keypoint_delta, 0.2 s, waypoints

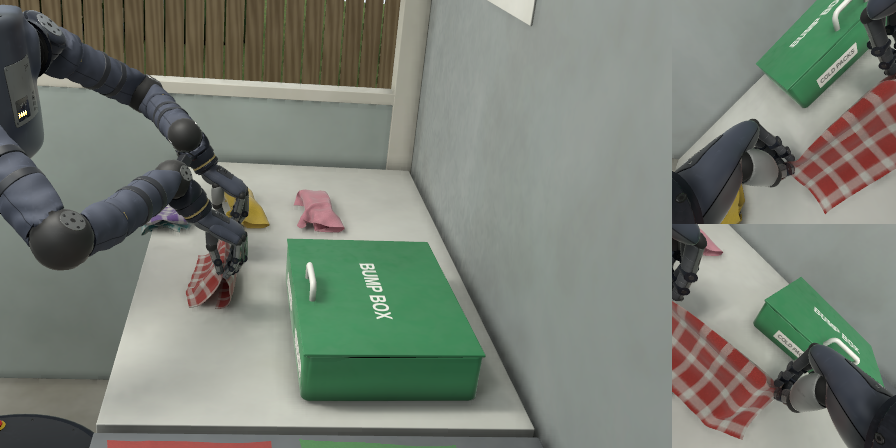R -164 745 1482, -1 100 0, 98 0 21, 0, tips 14 38 125, 21 52 126, 5 52 125, -13 47 122, -28 49 109. L -182 745 1696, -1 100 0, -100 -1 5, 0, tips 15 -39 125, 22 -52 126, 3 -51 125, -12 -47 122, -28 -49 110. Base. Camera 832, 3 39 92, 100 -8 0

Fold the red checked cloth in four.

R512480501500500499500500499t503523491i499487495m500494497r500500500l500500500 L512480502500500500500500500t501478491i498512495m501505497r500500500 B500500500
